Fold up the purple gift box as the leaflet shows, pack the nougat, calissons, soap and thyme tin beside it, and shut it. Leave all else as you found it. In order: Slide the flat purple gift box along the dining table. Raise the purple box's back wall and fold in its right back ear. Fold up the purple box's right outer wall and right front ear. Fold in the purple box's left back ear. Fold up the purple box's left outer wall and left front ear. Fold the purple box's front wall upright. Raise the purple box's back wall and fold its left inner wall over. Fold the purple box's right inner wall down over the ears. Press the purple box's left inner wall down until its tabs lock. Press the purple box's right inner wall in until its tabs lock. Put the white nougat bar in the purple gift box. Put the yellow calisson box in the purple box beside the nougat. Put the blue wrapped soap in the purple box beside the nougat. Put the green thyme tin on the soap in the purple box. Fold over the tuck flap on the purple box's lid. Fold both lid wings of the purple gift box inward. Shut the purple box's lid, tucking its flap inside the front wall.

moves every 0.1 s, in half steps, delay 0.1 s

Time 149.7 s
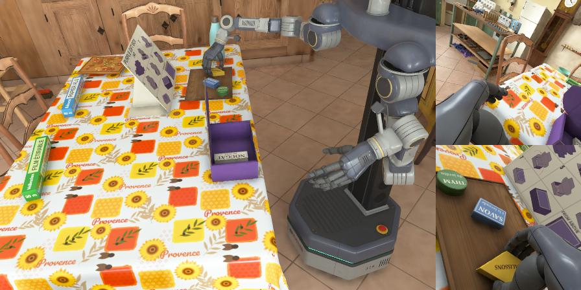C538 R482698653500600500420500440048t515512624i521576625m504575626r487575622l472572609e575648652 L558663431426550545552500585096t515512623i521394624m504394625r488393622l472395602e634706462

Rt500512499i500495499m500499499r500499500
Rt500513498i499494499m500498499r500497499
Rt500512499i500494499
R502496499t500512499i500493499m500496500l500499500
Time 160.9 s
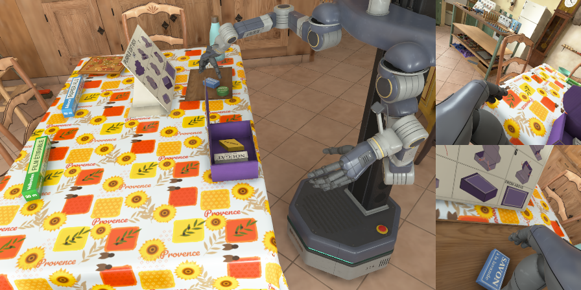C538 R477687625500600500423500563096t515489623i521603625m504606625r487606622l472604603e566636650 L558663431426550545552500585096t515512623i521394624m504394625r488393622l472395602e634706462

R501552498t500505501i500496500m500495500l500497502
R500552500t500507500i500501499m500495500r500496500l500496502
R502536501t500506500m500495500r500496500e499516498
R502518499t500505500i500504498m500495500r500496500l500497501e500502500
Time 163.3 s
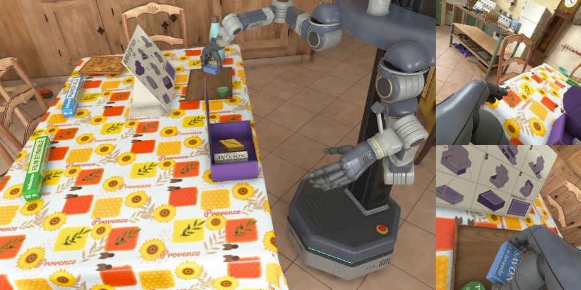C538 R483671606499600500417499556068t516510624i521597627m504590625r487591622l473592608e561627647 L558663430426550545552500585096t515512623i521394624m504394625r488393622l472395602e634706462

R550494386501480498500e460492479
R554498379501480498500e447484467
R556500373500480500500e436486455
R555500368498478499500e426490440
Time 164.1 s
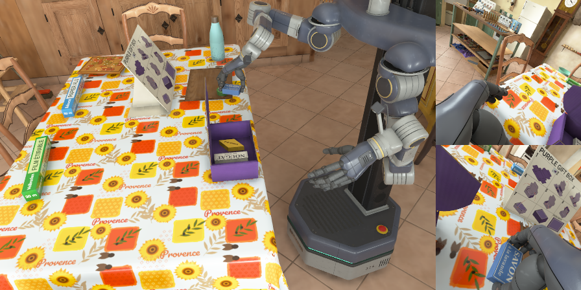C538 R503671550499600501404499528068t516510624i521597627m504590625r487591622l473592608e531623620 L558663430426550545552500585096t515512623i521394624m504394625r488393622l472395602e634706462

R509500361499482498500t498510500i500499500m500493500e441496379
R505502355500482500500e452498370
R502502352499482502500e466502364
R500504351499482502500i500502499e481504364
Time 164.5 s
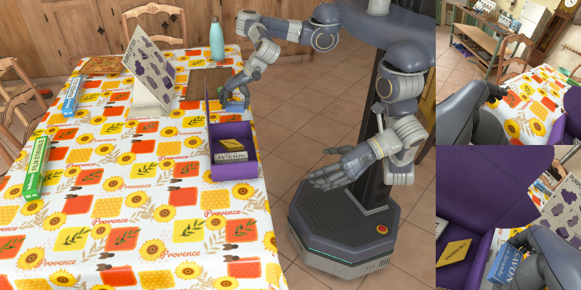C538 R504671518500600501401500515068t514510625i521594627m504590626r487591622l473592608e521622591 L558663430426550545552500585096t515512623i521394624m504394625r488393622l472395602e634706462

R498508357498482499500e495506375
R497508367498482499500e505508389
R495510381498482501500e512512401
R492512397499484502500e516516415
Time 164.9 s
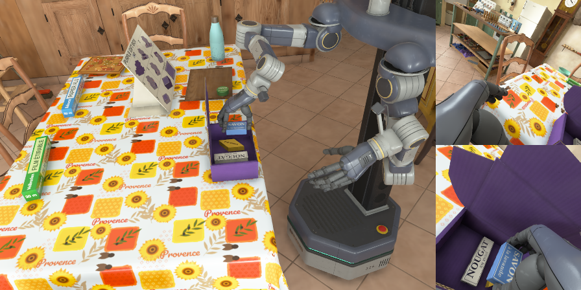C538 R503674487501600501400501501068t514510625i521595627m504590626r487591622l473592608e521623565 L558663430426550545552500585096t515512623i521394624m504394625r488393622l472395602e634706462

R487522421499490502500e516518434
R484528443e515516452
R490518470
R496506493t501511499
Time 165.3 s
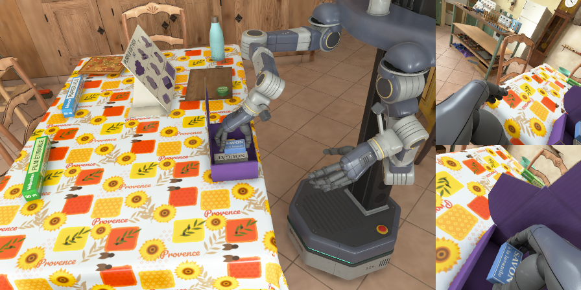C538 R501679473500600501400500497068t514510625i521595627m504590626r487591622l473592608e524626553 L558664430426550545552500585096t515512623i521394624m504394625r488393622l472395602e634706462

hold
hold
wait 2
R501498504
R500498506
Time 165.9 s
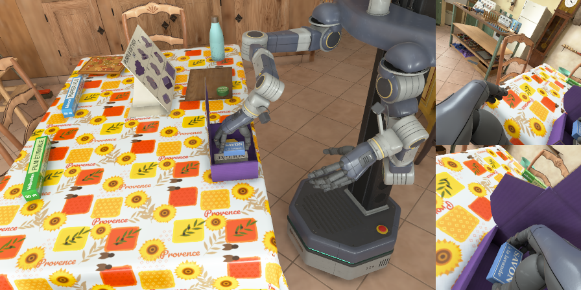C538 R500679473500600500400500497068t515510625i521595627m504590626r487591622l473592608e524627553 L558663430426550545552500585096t515512623i521394624m504394625r488393622l472395602e634706462

hold
hold
hold
R504522501500496500500
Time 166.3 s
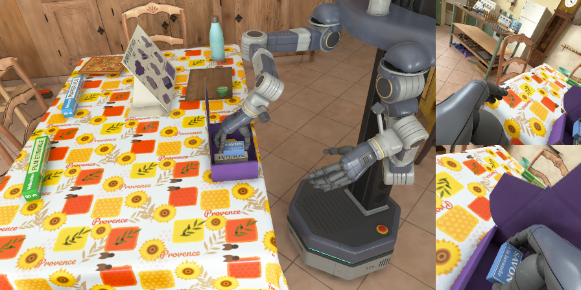C538 R500679474500600500400500497068t515510625i521595627m504590626r487591622l473592608e524627554 L558663430426550545552500585096t515512623i521394624m504394625r488393622l472395602e634706462

R504548501500492500500
R501564502
R501566502
R501558502e501524496
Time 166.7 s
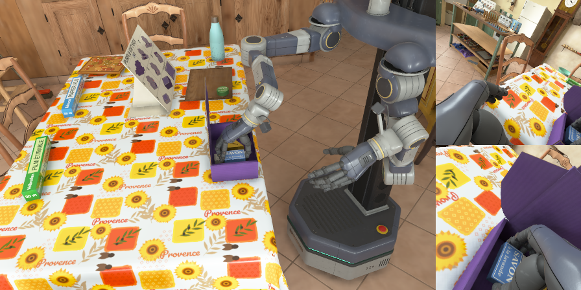C538 R500692474500600501400500493068t515510625i521595627m504590626r487591622l473592608e524634554 L558663430426550545552500585096t515512623i521394624m504394625r488393622l472395602e634706462

R502548501
R501532502
R501520502
R501508502
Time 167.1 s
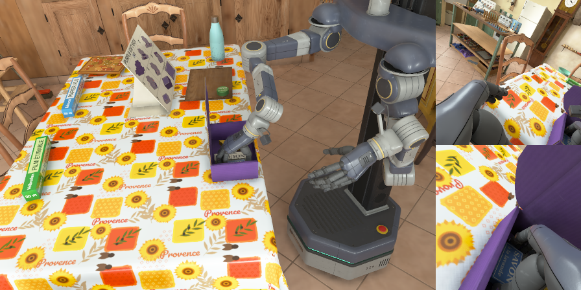C538 R500700474500600500400500494068t515510625i520595627m504590626r487591622l473592608e524638554 L558663430426550545552500585096t515512623i521394624m504394625r488393622l472395602e634706461

hold
hold
Rt499508500m500495500l500499501
Rt500503500i500501500m500498500l500500501
Rt500499500m500501500r500501500l500501500
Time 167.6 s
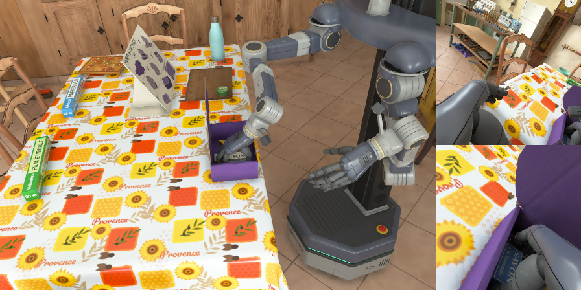C538 R500700474499600500400499494068t515510624i520595627m504590626r487591622l473592608e524638554 L558663430426550545552500585096t515512623i521394624m504394625r488393622l472395602e634706462

Rt500498500i500502500m500502500r500503500l500502499
Rt500497500m500503500r500504500l500504498
Rt500496500m500504500r500505500l500505498
Rt500487500i500506499m500507500r500506500l500507497
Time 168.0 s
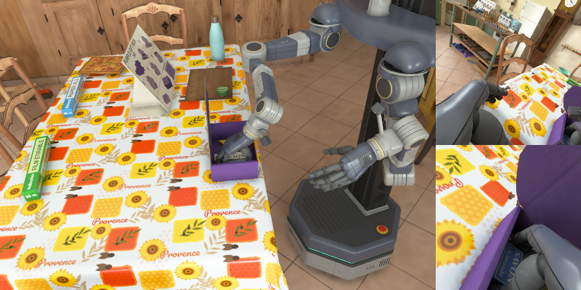C538 R500700474500600500400500494073t515507625i520596627m504593626r487594622l473592608e524638554 L558663430426550545552500585096t515512623i521394624m504394625r488393622l472395602e634706461

Ri501509497r500505500l499507497
Ri501509498l499505498
hold
hold
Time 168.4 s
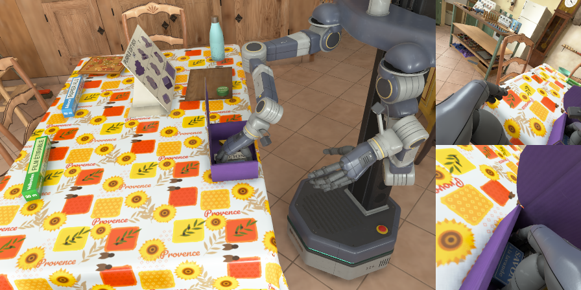C538 R501700474500600501400500493093t515494625i521606624m504599626r487600622l472599605e524638554 L558663430426550545552500585096t515512623i521394624m504394625r488393622l472395602e634706461

Ri500499500
R501496502i500498501
R501480502i500498501
R499458504i500498500
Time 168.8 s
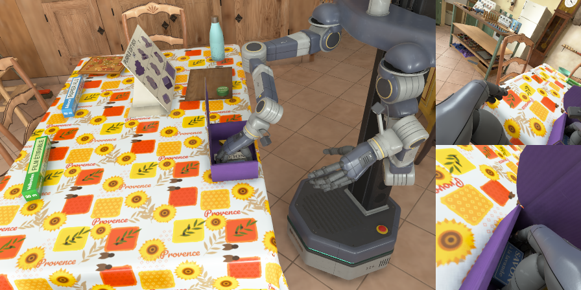C538 R501700474500600501400500493092t515494624i521602625m504599626r487600622l472599605e524637554 L558663430426550545552500585096t515512623i521394624m504394625r488393622l472395602e634706461

R498426508l499500500e497462510
R497402516i500501499e495448517
R499410529500498500500l500501500e492452531
R499432544
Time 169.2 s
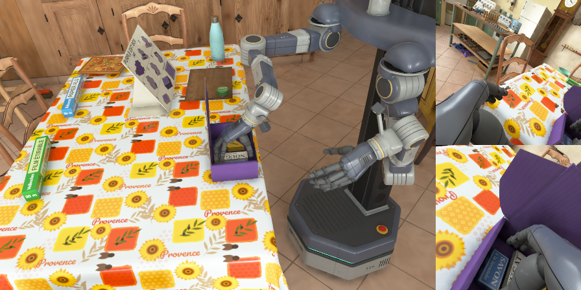C538 R500683476500600500400500493089t515494624i521597627m504599626r487600622l472598606e523628558 L558663430426550545552500585096t515512623i521394624m504394625r488393622l472395602e634706462

R502454568500498500500i500505498
R507470594498498499500
R513480621498496499500e488486620
R515484641e500486636
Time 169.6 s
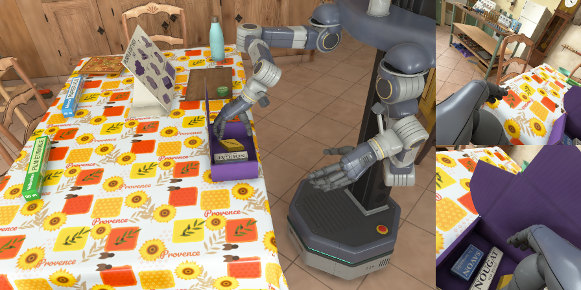C538 R501674493499600499400499491089t515494624i521597627m504599626r487600622l472600605e520624578 L558663430426550545552500585096t515512623i521394624m504394625r488393622l472395602e634706462

R513486655501496498500e517492656
R511490660501496498500e538498662
R510494658501496498500e559504662
R507496655502496499500e578514654
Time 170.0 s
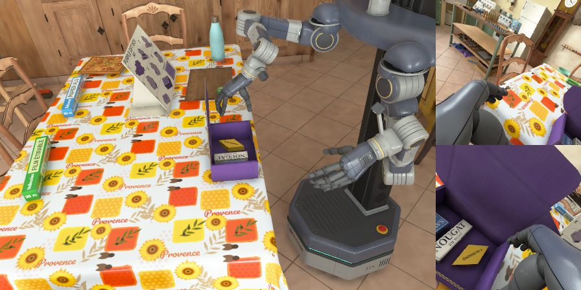C538 R503671527499600499401499488089t515494624i521597627m504599626r487600622l472600605e528623614 L558663430426550545552500585096t515512623i521394624m504394625r488393622l472395602e634706462

R496500647502496501500e596522643
R487504643500496500500e614526627
R476510647501496498500e625538610
R464514650500496500500e630542588
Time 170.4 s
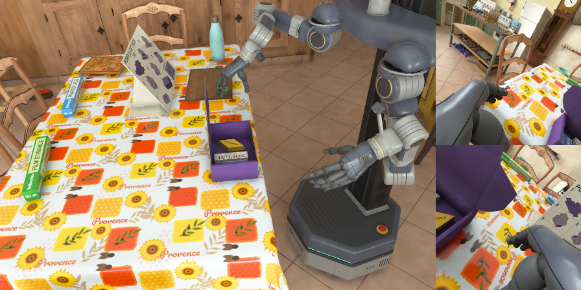C538 R502672560500600500401500485089t515494624i521597627m504599626r487600622l472600605e552629643 L558663430426550545552500585096t515512623i521394624m504394625r488393622l472395602e634706462

R461520647500496500500e620540564
R462526637502496501500e598540541
R469528616502494501500e573534522
R476532593502494501500e551530511
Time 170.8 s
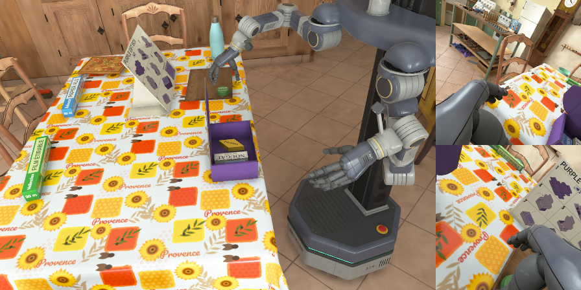C538 R493677591500600499402500482089t515494624i521597627m504599626r487600622l472600605e575638653 L558663431426550545552500585096t515512623i521394624m504394625r488393622l472395602e634706462

R488544565e534534504
R498550539e525534501
R501532517e513520500
R501510504e506504502
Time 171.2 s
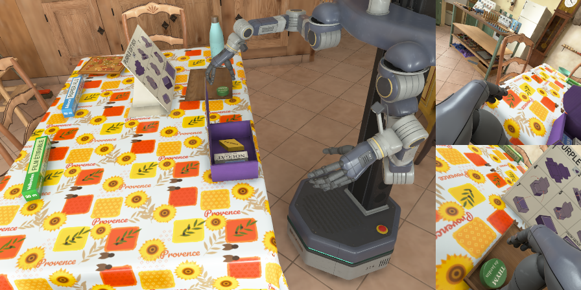C538 R491687604500600500402500480089t515494624i521597627m504599626r487600622l472600605e581644654 L558663431426550545552500585096t515512623i521394624m504394625r488393622l472395602e634706462

hold
hold
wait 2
R502498499
R503498497
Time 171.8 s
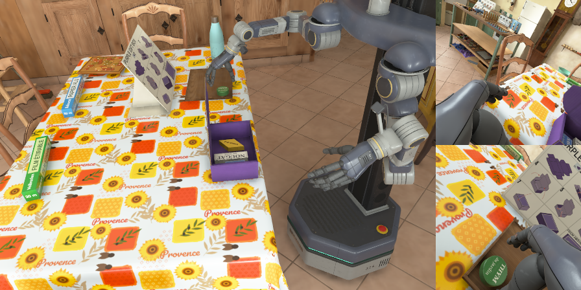C538 R491687604500600500402500480089t515494624i521597627m504599626r487600622l472600605e581644654 L558663431426550545552500585096t515512623i521394624m504394625r488393622l472395602e634706462

hold
hold
hold
R504526499t500505500i500502499m500496500r500496500l500499501
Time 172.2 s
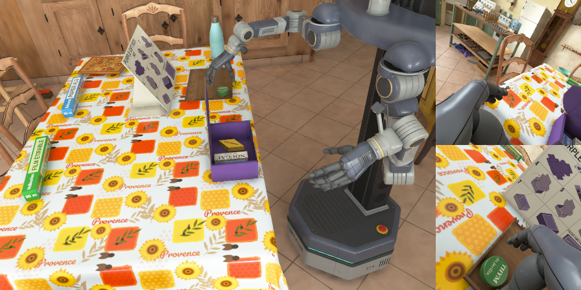C538 R491687603500600500402500480089t515494624i521597627m504599626r487600622l472600605e581644654 L558663431426550545552500585096t515512623i521394624m504394625r488393622l472395602e634706462

R505552497i500502499
R504552499t500504500m500496500r500496500l500497501
R502538501t500504500m500496500r500496500l500495502
R502518499t500504500m500496500r500496500l500495502
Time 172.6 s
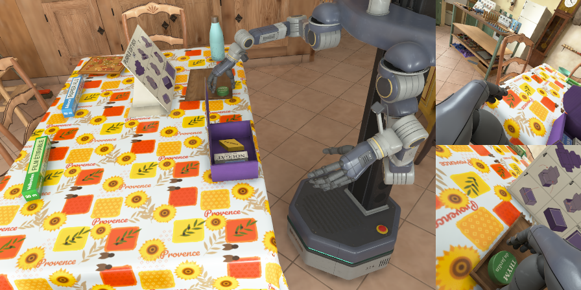C538 R491698603500600500402500480080t515500625i521595627m504594626r487595622l473594607e582650653 L558663431426550545552500585096t515512623i521394624m504394625r488393622l472395602e634706462

R502504499t500504500i500509498m500496500r500496500l500494502
Rt500504500m500495500r500496500l500495501
Rt500504500m500495500r500496500l499497500
Rt500504500m500495500r500496500l499500499
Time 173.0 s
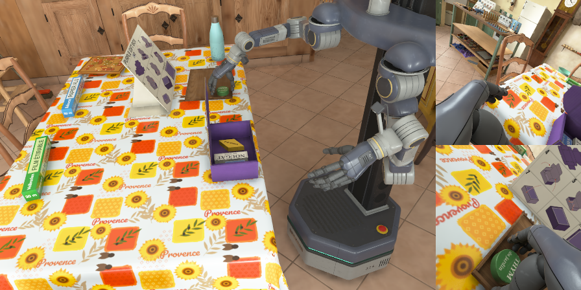C538 R491698603500600500402500480075t515505625i521601626m504588626r488589622l474583611e582651653 L558663430426550545552500585096t515512623i521394624m504394625r488393622l472395602e634706462

Rt500504500m500495500r500495500l499503498
Rt500503500m500495500r500495500l499503498
Rt500503500m500495500r500495500l499504498
Rt500503500m500495500r500495500l499508498
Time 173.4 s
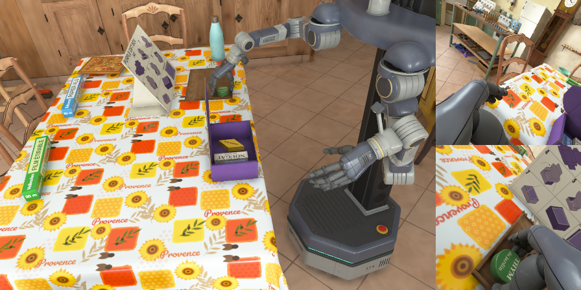C538 R491698603500600500402500480068t515509625i521602625m504582626r488583622l473582611e582651653 L558663430426550545552500585096t515512623i521394624m504394625r488393622l472395602e634706462

Rt500504500m500494500r500495500
Rm500494500r500495500
Rt500499500m500499500r500499500
Rt500504500i500499500m500499499r500507500
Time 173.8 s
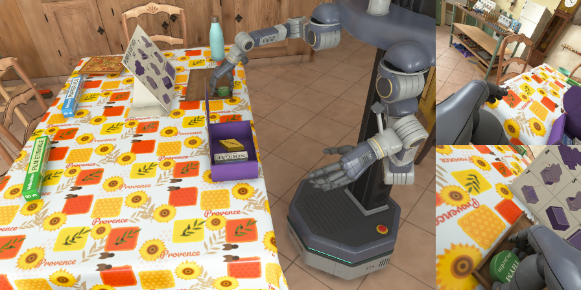C538 R491698603500600500402500480064t515510625i521602625m504578626r488578622l472590609e582651653 L558663430426550545552500585096t515512623i521394624m504394625r488393622l472395602e634706462

Rt500509499i500497501m500498499
Rr500504500
Rt500501500i500502499m500499500r500497500
Rt500496500i500504498m500499500r500495500l500501500
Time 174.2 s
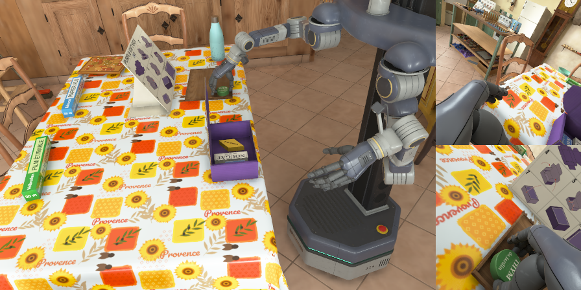C538 R491698603500600500402500480061t516514624i520598626m504580626r488584622l472590609e582651653 L558663431426550545552500585096t515512623i521394624m504394625r488393622l472395602e634706462

Rt500494500i500505498m500501500r500498500l500502499
Rt500494500m500503500r500501500l500503499
Rt500494500m500504500r500504500l500505498
Rt500487500i500506498m500517499r500516500l500507497
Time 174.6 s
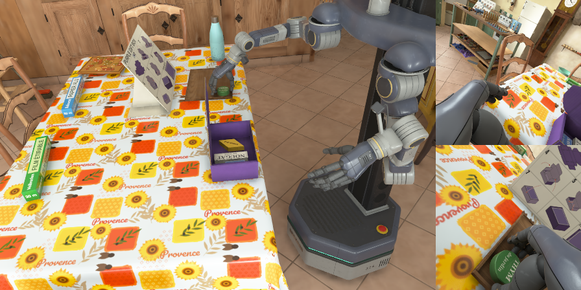C538 R491698603500600500402500480069t515506624i520599626m504582626r488583622l473592608e582651653 L558663430426550545552500585096t515512623i521394624m504394625r488393622l472395602e634706462

Rt500488500i501506498m500518500r500516500l499507497
Ri501506498r500513499
Rm501504500r500505499l499505498
hold
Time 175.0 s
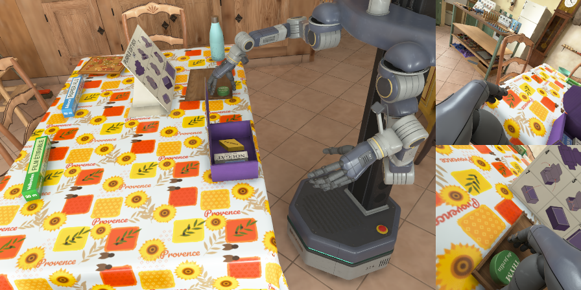C538 R491698603500600500402500480091t515495624i521602626m504600626r488599622l472598606e582651653 L558663430426550545552500585096t515512623i521394624m504394625r488393622l472395602e634706462

Ri500503499
Ri500501500
Ri500498500
R502496499
R502484499i500498500
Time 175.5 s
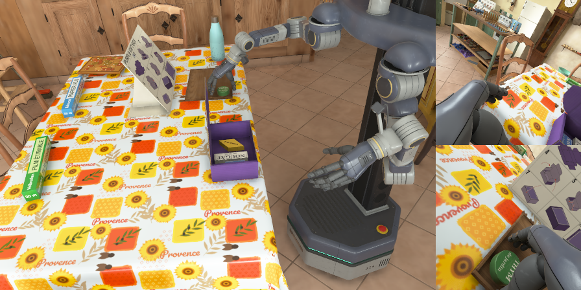C538 R491698603500600500402500480091t515494624i521601626m504599626r487600621l472600605e582651653 L558663430426550545552500585096t515512623i521394624m504394625r488393622l472395602e634706462

R502470501i500499500e497482503
R502466501e496474505
R502466499
R502464499
